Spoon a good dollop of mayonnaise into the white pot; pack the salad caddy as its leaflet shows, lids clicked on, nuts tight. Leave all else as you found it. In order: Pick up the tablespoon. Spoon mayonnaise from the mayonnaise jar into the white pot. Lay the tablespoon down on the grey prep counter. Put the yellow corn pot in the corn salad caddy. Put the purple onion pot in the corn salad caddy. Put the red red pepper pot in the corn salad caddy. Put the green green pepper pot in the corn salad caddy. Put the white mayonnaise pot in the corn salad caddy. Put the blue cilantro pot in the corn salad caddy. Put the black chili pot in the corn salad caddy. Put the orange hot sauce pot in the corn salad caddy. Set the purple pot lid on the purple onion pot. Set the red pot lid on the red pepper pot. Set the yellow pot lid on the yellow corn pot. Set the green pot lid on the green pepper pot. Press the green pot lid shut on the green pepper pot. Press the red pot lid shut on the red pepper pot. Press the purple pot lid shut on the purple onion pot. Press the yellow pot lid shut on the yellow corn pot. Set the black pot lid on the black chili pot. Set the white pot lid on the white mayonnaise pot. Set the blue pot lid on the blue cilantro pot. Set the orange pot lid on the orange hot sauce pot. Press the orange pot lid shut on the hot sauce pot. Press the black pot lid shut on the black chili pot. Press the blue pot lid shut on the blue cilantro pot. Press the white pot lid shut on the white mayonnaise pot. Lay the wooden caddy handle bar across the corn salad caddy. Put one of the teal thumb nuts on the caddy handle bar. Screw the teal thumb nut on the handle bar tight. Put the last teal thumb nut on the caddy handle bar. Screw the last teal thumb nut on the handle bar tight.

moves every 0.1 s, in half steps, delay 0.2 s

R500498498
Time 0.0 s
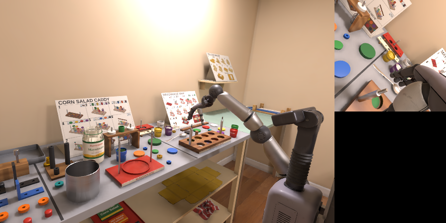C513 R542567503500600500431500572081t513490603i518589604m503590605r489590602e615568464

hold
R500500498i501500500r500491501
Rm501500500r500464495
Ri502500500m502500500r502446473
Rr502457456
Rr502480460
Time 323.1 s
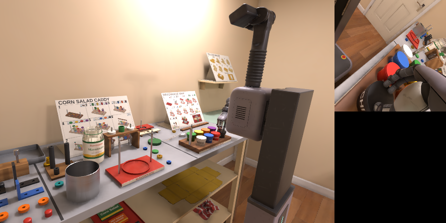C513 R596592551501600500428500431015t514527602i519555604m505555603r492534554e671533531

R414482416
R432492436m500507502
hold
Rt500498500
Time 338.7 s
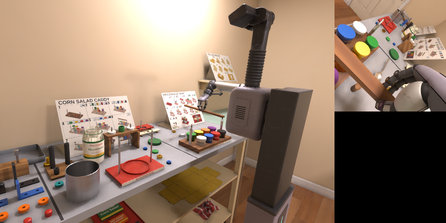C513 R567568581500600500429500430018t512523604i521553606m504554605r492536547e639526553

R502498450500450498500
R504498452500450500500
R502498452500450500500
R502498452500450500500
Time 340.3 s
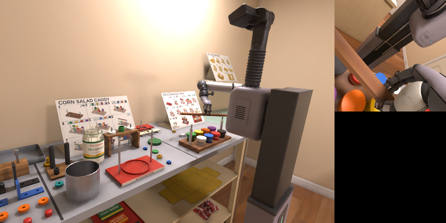C513 R568568551500600500529500404018t513523604i519554606m505554605r492537547e629525556

R502498452500450500500e480472500
R502498454500452500500e476470500
R502498460500460500500e480470498
R502498468500470500500t502528489i498484494
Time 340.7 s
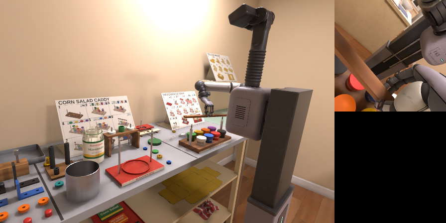C513 R569568544500600500554500416018t514523604i519554606m505554605r492537547e626522556

R502498480500482500500
hold
hold
hold
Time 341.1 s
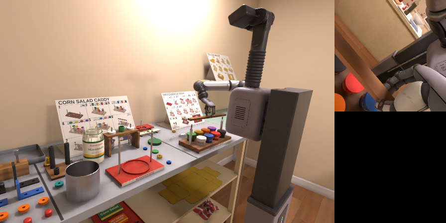C513 R569568539500600500568500426018t513523604i518554606m505554605r492537547e624520556

hold
R500506498500496496500
R502514498502494494500e488490500
R502524498502494492500e484490500
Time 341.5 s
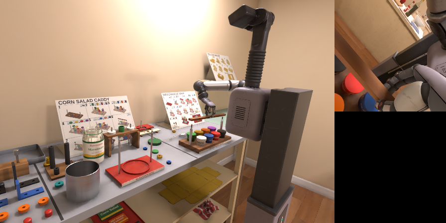C513 R569568539500600500568500427018t513523604i518554606m505554605r492537547e623520556

R500532498502494494500e484490500
R500538496e490504502
R500538498
R500538498
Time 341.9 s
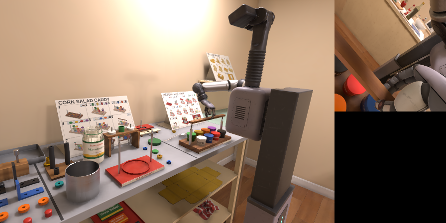C513 R570573539504600500571498429018t513523604i518554606m505554605r492537547e621518556

R500536498
R500524498t501528489
hold
R500504496
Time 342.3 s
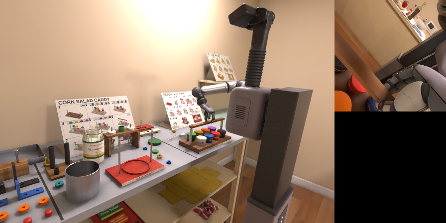C513 R570578539504600500571497430018t513523604i518554606m505554605r492537547e620520556

hold
hold
Rt501521493i500487496m500492497
Rt500507498i500496499m500497499
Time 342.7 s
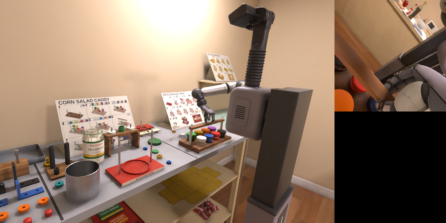C513 R570579539504600501571498429018t512523604i518554606m505554605r492537547e620521556

Rt500499500i500501500m500501500
Rt500498500i499502500m500502500
Rt500497500i499503500m500503500
Rt500497500i499504500m500504500
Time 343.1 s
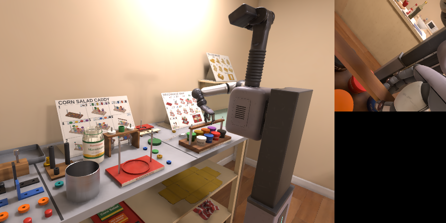C513 R570579539504600501571498429021t512521605i519555606m505555605r492537547e620521556

Rt500490499i500512499m500512500r500498503
Rt500491500i501511499m500510500r500498505
Rt500494500i502507500r500498506
Rr500499505
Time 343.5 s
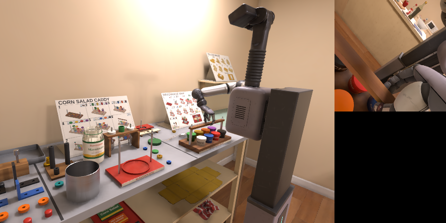C513 R570580539504600500571498429040t512513604i518565605m505565605r492535550e620521556

R498494498m501501500
R498476498r500500502
R490454500500502500500
R464440504500510502500
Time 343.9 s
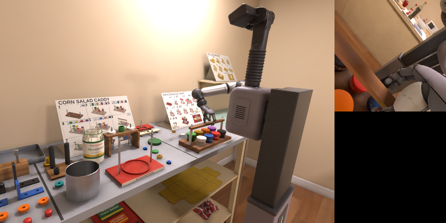C513 R570579539504600500571498430044t512511604i520567606m505567605r492534554e620520556

R432436510500516502500
R400448514500524504500
R380464518500528504500
R372476518500530504500e398498486
